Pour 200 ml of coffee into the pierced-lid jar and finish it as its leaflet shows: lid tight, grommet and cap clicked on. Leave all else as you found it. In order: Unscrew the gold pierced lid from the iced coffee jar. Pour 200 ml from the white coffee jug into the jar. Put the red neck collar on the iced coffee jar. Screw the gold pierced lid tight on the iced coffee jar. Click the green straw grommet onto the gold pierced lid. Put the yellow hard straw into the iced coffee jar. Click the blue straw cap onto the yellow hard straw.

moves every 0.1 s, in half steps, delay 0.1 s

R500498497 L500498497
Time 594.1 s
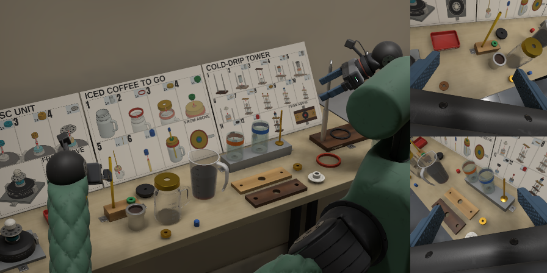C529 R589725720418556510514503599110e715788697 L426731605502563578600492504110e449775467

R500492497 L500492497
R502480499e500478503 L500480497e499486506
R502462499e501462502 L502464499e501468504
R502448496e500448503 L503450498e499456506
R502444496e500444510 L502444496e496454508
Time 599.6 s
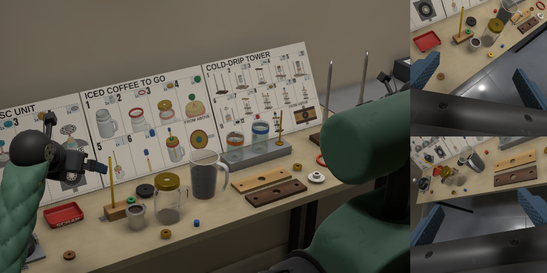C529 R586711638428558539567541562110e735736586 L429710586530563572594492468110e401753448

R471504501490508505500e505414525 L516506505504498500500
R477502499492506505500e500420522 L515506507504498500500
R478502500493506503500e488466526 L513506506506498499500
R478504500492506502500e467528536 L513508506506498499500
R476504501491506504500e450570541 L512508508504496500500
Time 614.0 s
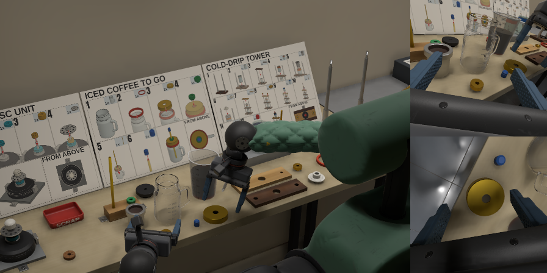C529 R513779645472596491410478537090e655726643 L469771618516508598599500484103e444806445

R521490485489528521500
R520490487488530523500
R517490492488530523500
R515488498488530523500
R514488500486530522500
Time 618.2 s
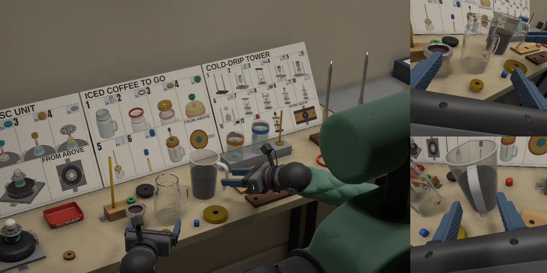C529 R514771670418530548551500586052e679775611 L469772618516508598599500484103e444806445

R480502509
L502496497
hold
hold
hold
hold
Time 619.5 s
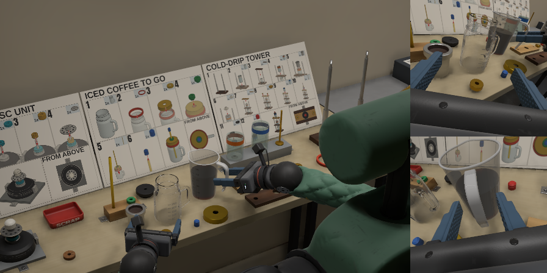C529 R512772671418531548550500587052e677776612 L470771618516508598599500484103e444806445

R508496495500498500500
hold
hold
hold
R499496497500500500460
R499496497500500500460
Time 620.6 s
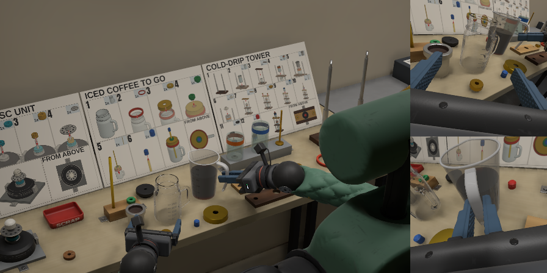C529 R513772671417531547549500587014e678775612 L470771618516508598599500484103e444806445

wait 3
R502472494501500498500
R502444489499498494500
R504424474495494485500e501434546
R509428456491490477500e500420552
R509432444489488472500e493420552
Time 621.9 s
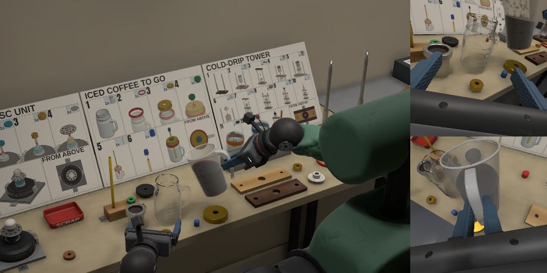C529 R514750653432568528536498593014e670747632 L470771618516508598599500484103e444806445

R471470448487488468500
R473470449487488468500
R478474457491490473500
R483480468493492481500
R489486481496496491500
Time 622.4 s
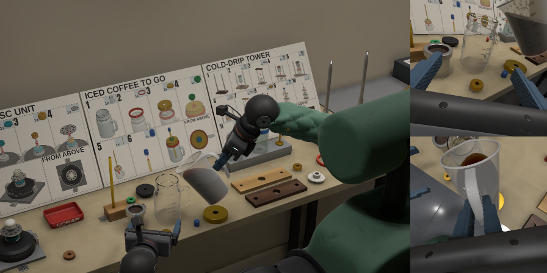C529 R508745642451586514526499596014e654739639 L470771618516508598599500484103e444806445

hold
hold
hold
hold
hold
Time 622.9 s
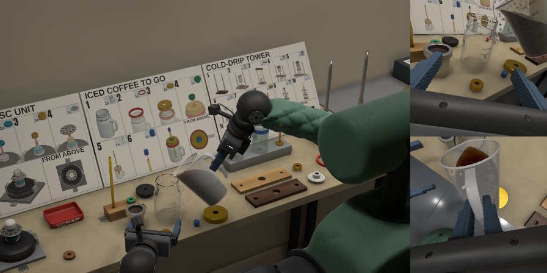C529 R506744640455588512524500597014e649738640 L470771618516508598599500484103e444806445

hold
hold
hold
hold
hold
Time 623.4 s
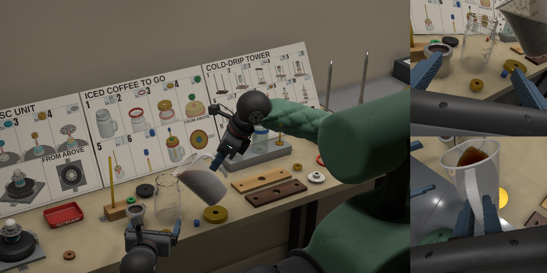C529 R506744640455588512524500597014e649738640 L469771618516508598599500484103e444806445

hold
hold
hold
R496486500496500491500
R490478501495500482500
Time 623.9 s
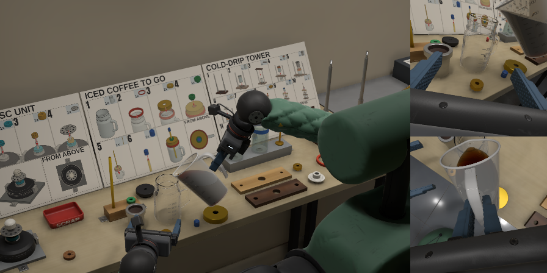C529 R506744640455588512524500597014e649738640 L469771618516508598599500484103e444806445

R488476500496500483500
R491484499499500490500
R496486500499500494500
R498488499498500496500
R498488499499500494500
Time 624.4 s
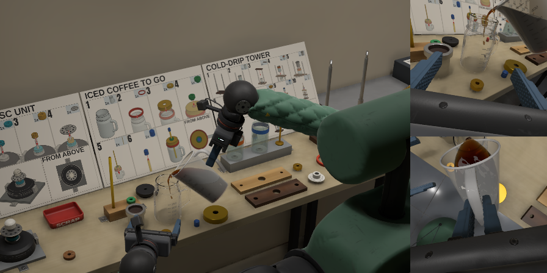C529 R504741641466594509524500597014e640733643 L469771618516508598599500484103e444806445

R496488500500500493500
R496488500499500494500
R496490500499500494500
R498490499499500494500
R497488498499500494500
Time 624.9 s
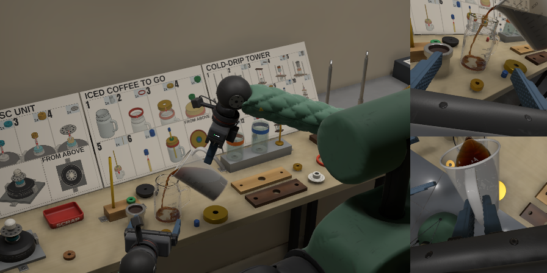C529 R503739641473596507524500597014e635730644 L469771618516508598599500484103e444806445

R497488501499500494500
R497488501499500494500
R497490501500500493500
R497490498500500493500
R497490498497500493500e481482504
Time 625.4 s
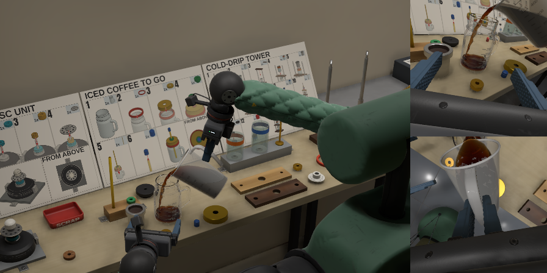C529 R501738641479598506524499597014e630727645 L469771618516508598599500484103e444806445

R498488499497500493500e482474505
R497488501499500494500e484466506
R497490501500500493500e482470505
R497488501500500493500e482468505
R497490501497500493500e485470505
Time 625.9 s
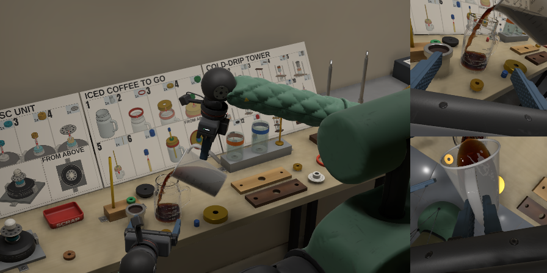C529 R500736641485599504524500597014e628720646 L469771618516508598599500484103e444806445

R496490500499500494500e485466505
R496490500499500494500e483468504
R497490501500500493500e482472503
R498490499498500492500e482472503
Re483486501
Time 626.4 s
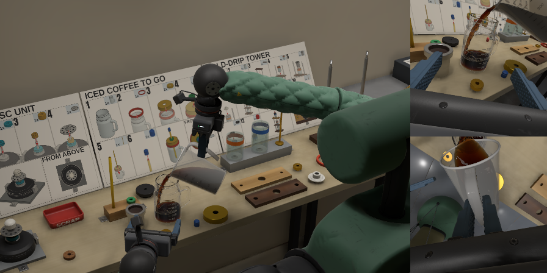C529 R499735642492600502524500597014e625711648 L469771618516508598599500484103e444806445

hold
hold
hold
R503494499
hold
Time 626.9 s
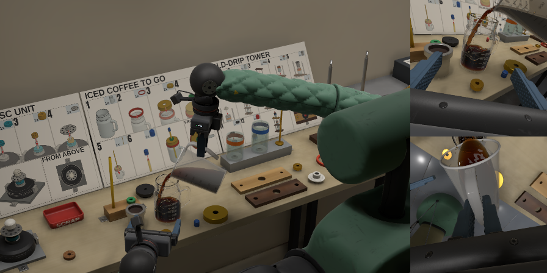C529 R499735642494600502524500597014e624709648 L469771618516508598599500484103e444806445

hold
R504496500
hold
hold
hold
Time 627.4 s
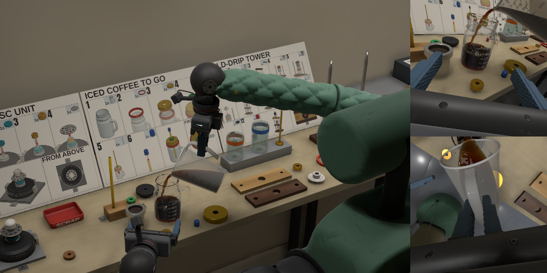C529 R499735642494600502524500597014e625709648 L469771618516508598599500484103e444806445

hold
hold
hold
hold
hold
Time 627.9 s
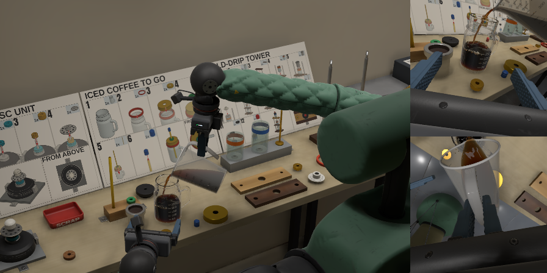C529 R499735642494600502524500597014e625709648 L469771618516508598599500484103e444806445

R502496497
hold
hold
hold
R512508496504500517500
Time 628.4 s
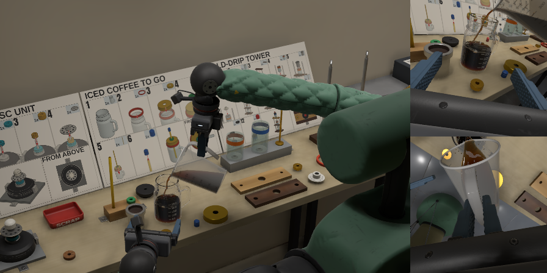C529 R499735642494600502524500597014e625709648 L469771618516508598599500484103e444806445

R523518493507500530500
R532524494510500537500
R530524493510500537500
R529526492510500537500
R527526496508500536500
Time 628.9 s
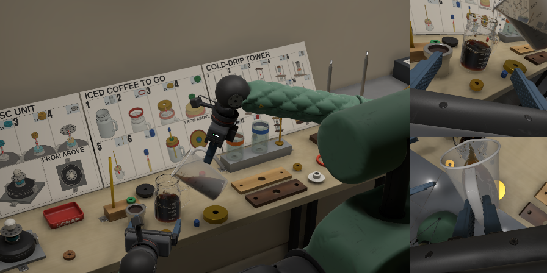C529 R504741640467594509524500597014e647720645 L470771618516508598599500484103e444806445

R522522507508502531500
R519516522508506524500
R521514535510510525500
R524516541513510532500
R525518542513512535500e572534470
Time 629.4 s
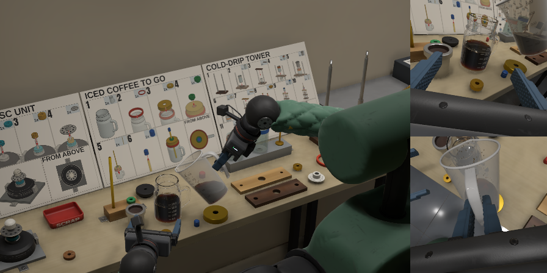C529 R509746645446582517528498596014e662728641 L469771618516508598599500484103e444806445

R527518543513512535500
R522520543513512532500
R516526546513512532500
R507534549515512533500
R501540550515512533500
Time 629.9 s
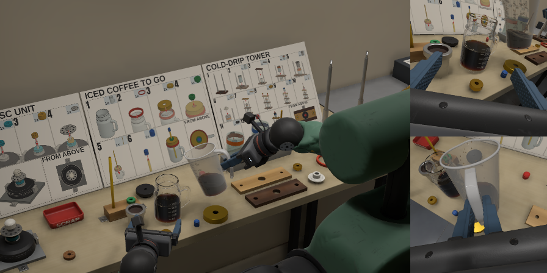C529 R514752657427560533539498592014e679737632 L470771618516508598599500484103e444806445

R494544551513512535500
R489548547513510532500
R493554533509508523500
R495556518506506513500e484588459
R497544505e483574463
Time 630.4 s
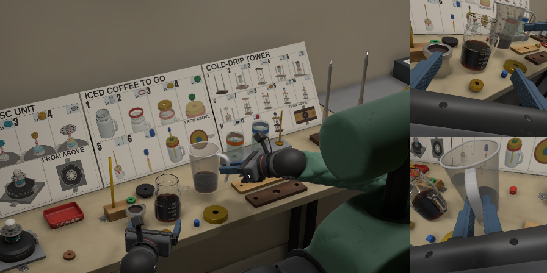C529 R513765670417534545548499588014e682757622 L470771618516508598599500484103e444806445

R500528500e486550474
R501508498e490522489
Re491510499
hold
hold
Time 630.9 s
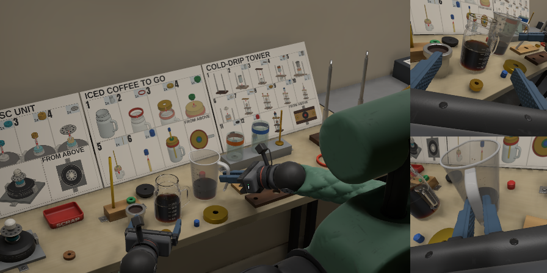C529 R513772671417530547549500587014e681768615 L470771618516508598599500484103e444806445

R498502499498500499540
R498502499498500499540
R498500496499500497540
R498500496499500497540
R499496497499500497540
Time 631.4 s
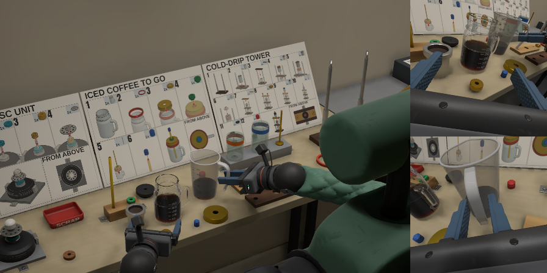C529 R513772671417530547549500587050e681768615 L470772618516508598599500484103e444806445

R499496497498500499540
R499494497500500500525
hold
hold
hold
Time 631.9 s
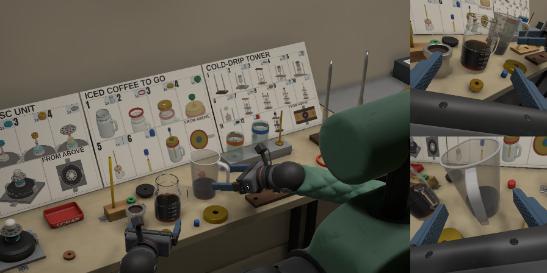C529 R513772671417531547549500587098e681768616 L470771618516508598599500484103e444806445

R505496496
R524488485e514510485
R549480475e537506476
R574480481496504495500
R594482498491510492500
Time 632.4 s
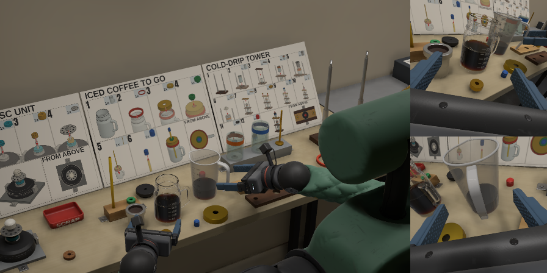C529 R520770668417531547549500587098e689767612 L470771618516508598599500484103e444806445

R594492527486514489500
R595502551482518484500e552436505
R593506566481522481500e541434510
R591506565481522481500e534440510
R591506563479520482500e529448507
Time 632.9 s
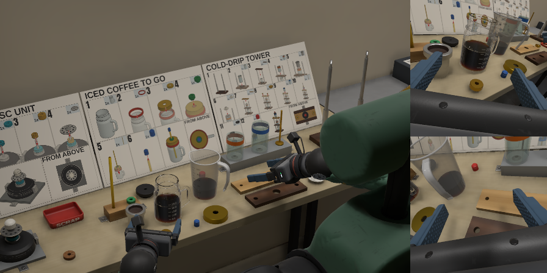C529 R545770679430548553563505578098e704751611 L470771618516508598599500484103e444806445

R594504565479522482500e525452506
R593504562481522481500e520458506
R592506561481522481500e513466506
R593504562480522480500e510468506
R595504563479522482500
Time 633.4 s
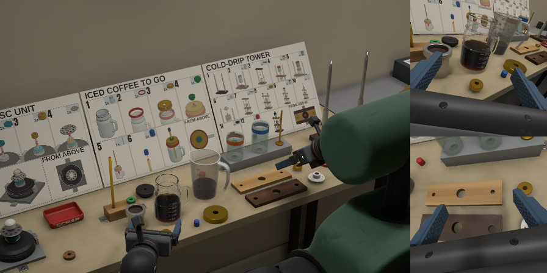C529 R567772694448566554576506565098e710741611 L470771618516508598599500484103e444806445

R593504562479520482500
R593504562480522480500
R593504559481522481500
R592504556481522481500
R577500547484518485500
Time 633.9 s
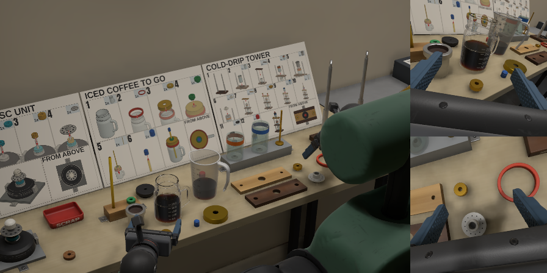C529 R592774711471583547588504548098e712734613 L470771618516508598599500484103e444806445

R556498536489512488500
R529498518494506494500
hold
hold
R499494497501500498500
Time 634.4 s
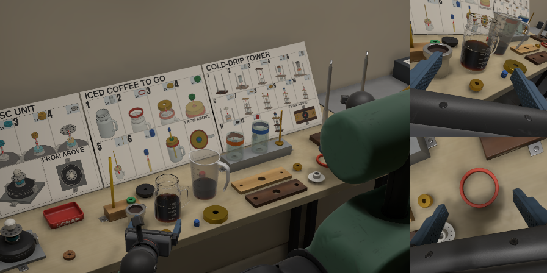C529 R605775719482589542592501539098e711732614 L470771618516508598599500484103e444806445

hold
R499496497
hold
hold
hold
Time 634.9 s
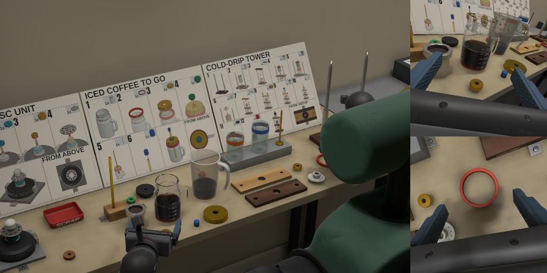C529 R605775719482589542592500539098e711732614 L470771618516508598599500484103e444806445

R498494496
hold
hold
hold
R496516507
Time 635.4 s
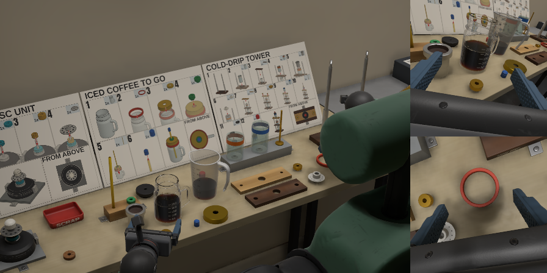C529 R605775719482589542592500539098e711732614 L470771618516508598599500484103e444806445

R491536518
R486556526500502500500
R484560528
R490550522
R493532515
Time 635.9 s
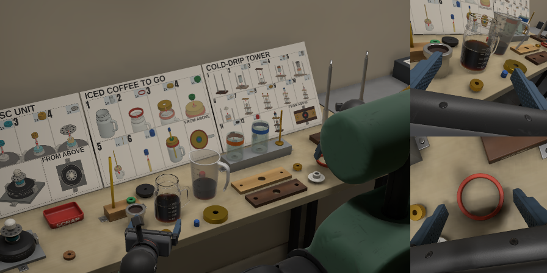C529 R602786724483589542592500538098e706738616 L470772618516508598599500484103e444806445

R497510505
hold
R499496497
hold
hold
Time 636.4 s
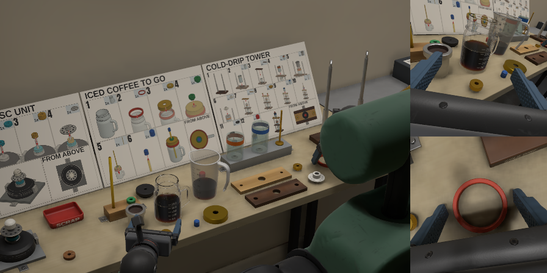C529 R602791726483589542592500538098e704741617 L470771618516508598599500484103e444806445

hold
R499494497500500500460
R499494497500500500460
R499494497500500500460
R499496497500500500460
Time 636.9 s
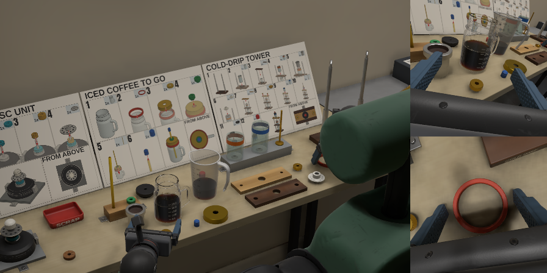C529 R602791726483589542592500538085e704740617 L470771618516508598599500484103e444806445

R499496497500500500460
R499496497500500500490
R499496497500500500490
R499496497500500500490
hold
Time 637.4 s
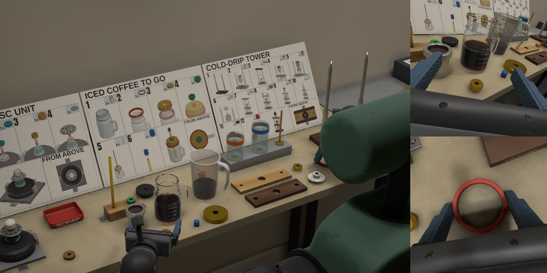C529 R602791726483589542592500538077e704740617 L470771618516508598599500484103e444806445

hold
hold
hold
R492470495
R478446486500496500500
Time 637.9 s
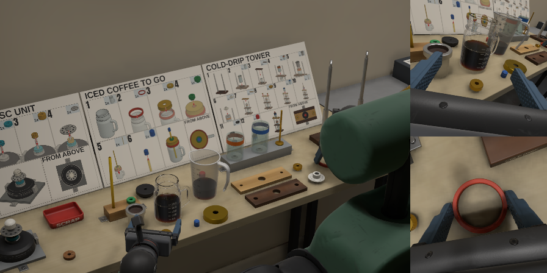C529 R601791726483589542592500538077e704740617 L470771618516508598599500484103e444806445

R451442469500492500500e480492516
R427452451500490500500
R412458444500490500500
R409460442500488500500
R410460445500488500500
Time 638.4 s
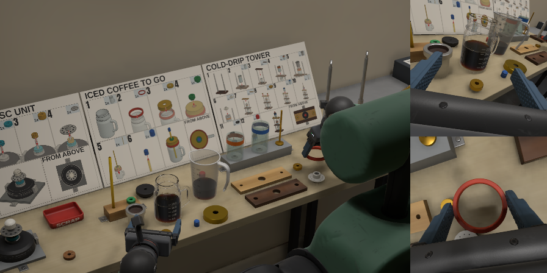C529 R587779718480589540590500544077e699739620 L470771618516508598599500484103e444806445

R410462445500488500500
R409460442500488500500
R409460442500488500500
R407460441500488500500
R409460442500488500500
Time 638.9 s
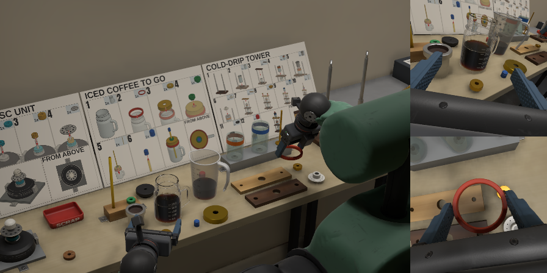C529 R561768702475589538584500555077e684743627 L470771618516508598599500484103e444806445

R412464444500490500500
R411462443500488500500
R407462441500488500500
R411464443500488500500
R411470443499488502500
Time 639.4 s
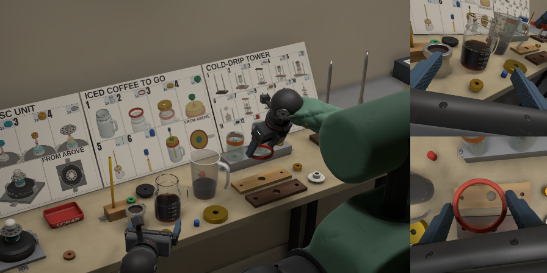C529 R537759687472589535578500563077e667744634 L470771618516508598599500484103e444806445

R409472442501488503500
R407476441500488500500
R407480441500488500500
R404484439500488500500
R408490439500488500500
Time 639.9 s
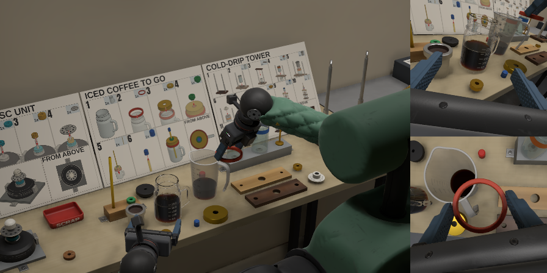C529 R512754673468589531570500571077e646746638 L470771618516508598599500484103e444806445

R409490442500488500500
R417494447502488501500
R427496451502488501500
R437496457499490502500
R442498461499490502500
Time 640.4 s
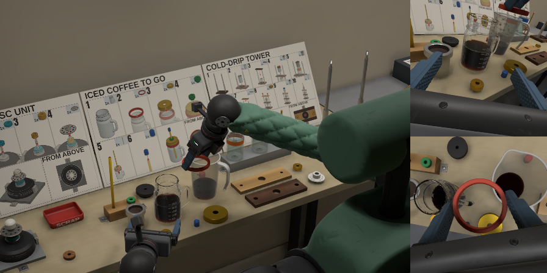C529 R490753659465589528562500579077e626747639 L469771618516508598599500484103e444806445

R449500465500490500500
R453500470500490500500
R456500469500492500500
R462508474502492501500
R472514480
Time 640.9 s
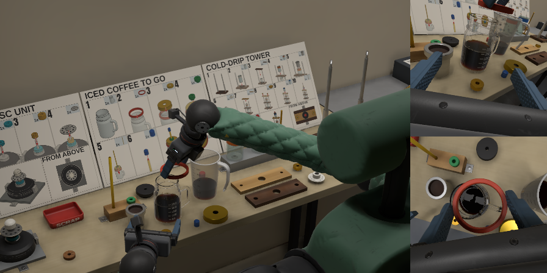C529 R476754650463589525555500583077e615747638 L469771618516508598599500484103e444806445

R486510489499498502500
hold
hold
hold
hold
